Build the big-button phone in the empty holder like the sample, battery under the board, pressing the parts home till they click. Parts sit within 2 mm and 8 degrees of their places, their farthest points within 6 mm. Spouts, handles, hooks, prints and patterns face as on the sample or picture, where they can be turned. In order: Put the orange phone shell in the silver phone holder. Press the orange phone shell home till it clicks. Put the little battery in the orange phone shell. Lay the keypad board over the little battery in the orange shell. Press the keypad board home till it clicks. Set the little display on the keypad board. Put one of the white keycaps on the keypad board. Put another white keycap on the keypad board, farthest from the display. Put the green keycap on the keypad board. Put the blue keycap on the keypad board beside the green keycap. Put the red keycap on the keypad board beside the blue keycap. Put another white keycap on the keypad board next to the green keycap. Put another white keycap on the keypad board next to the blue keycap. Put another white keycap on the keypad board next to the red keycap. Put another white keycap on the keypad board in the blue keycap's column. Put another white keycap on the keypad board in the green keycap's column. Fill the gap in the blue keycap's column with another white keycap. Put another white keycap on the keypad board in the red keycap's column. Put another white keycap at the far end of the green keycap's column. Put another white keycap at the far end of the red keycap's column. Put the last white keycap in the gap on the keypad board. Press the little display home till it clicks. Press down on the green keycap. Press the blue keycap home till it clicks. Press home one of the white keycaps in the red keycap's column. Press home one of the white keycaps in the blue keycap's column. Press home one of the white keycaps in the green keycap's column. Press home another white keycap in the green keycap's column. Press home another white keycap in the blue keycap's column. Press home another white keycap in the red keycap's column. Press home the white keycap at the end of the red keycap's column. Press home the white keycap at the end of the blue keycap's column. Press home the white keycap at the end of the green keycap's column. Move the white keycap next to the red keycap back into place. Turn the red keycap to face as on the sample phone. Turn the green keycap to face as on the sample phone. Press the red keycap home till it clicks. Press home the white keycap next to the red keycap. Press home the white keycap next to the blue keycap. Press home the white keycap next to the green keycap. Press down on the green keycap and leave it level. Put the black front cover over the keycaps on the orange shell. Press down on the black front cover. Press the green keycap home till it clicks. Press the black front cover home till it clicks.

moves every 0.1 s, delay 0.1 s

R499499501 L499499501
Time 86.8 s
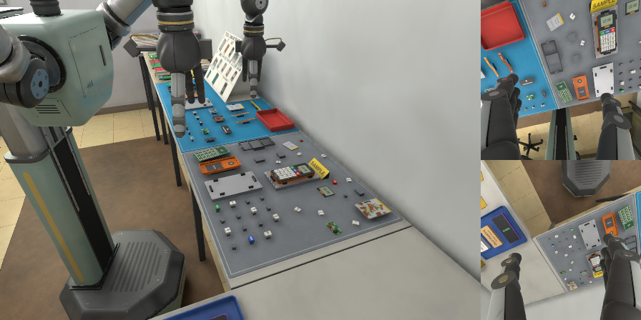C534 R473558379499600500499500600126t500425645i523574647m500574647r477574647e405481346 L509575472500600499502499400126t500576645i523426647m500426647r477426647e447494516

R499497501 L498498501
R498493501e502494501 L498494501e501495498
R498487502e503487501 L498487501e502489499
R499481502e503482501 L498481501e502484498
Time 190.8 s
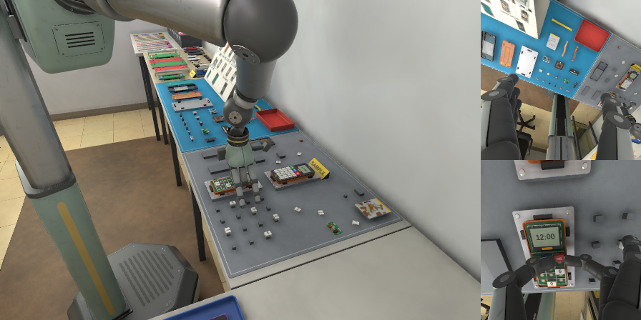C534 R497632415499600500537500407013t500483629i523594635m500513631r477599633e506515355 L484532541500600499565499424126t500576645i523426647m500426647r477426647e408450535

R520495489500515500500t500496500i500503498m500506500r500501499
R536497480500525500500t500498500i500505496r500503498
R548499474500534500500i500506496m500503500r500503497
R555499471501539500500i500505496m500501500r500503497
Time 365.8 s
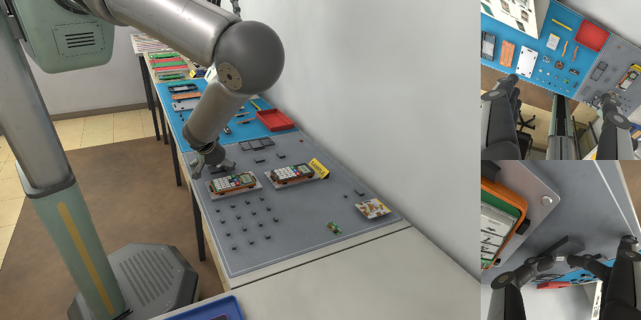C534 R481636443516584552407495538019t500481629i523595636m500517631r477595636e502526354 L484532541500600499565499424126t500576645i523426647m500426647r477426647e408451535

Ri500506495r500505496
Ri500507494
Ri500507494r500505496
hold
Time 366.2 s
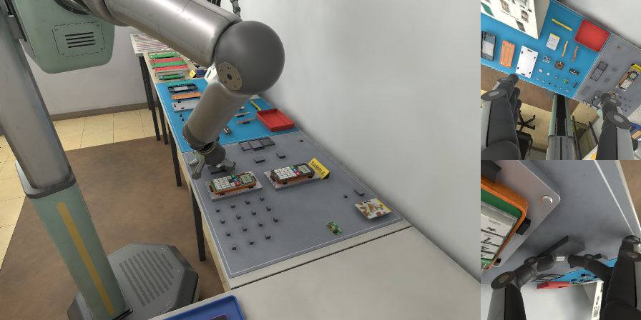C534 R481636443516584552407495538019t500481629i523598633m500517631r477600631e502526354 L484532541500600499565499424126t500576645i523426647m500426647r477426647e408451535

Ri500505495
R499498500i500503498r500502498
R499496500
R498494501498500501500i500504496r500503498
R498494501495500501500i500503497r500503497
R497495501490499503500r500502498
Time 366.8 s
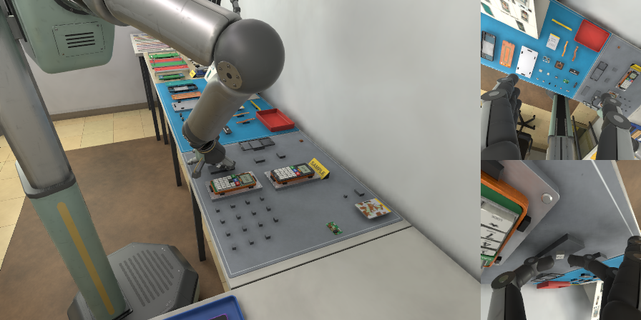C534 R481635443516585551407495538019t500481629i523600631m500518631r477601631e502525354 L484532541500600499565499424126t500576645i523426647m500426647r477426647e408451535

R496496501485499506500
R498497502482500506500
R498498502480500506500e527496551
R498497501480500506500
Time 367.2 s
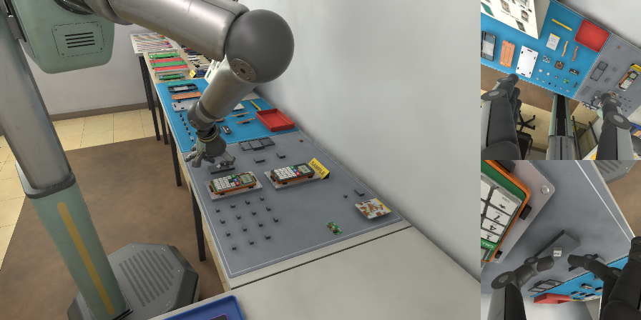C534 R479633443508595531407496537019t500481629i523603629m500518631r477603629e510523367 L484532541500600499565499424126t500576645i523426647m500426647r477426647e408451535

R499498500480500506500
R498499500482500505500
R499498500487500503500
R498498500492500502500
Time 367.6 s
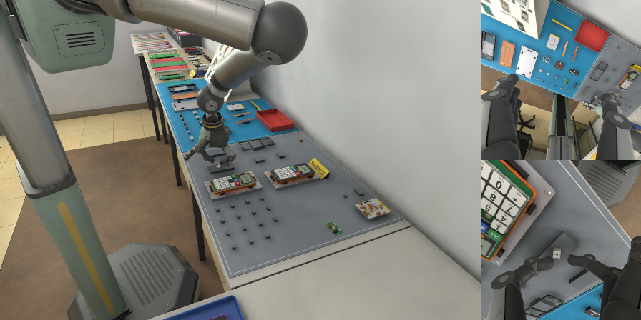C534 R480633442502600507407499537019t500481629i523603629m500518631r477603629e516523384 L484532541500600499565499424126t500576645i523426647m500426647r477426647e408451535

hold
hold
hold
R499500500
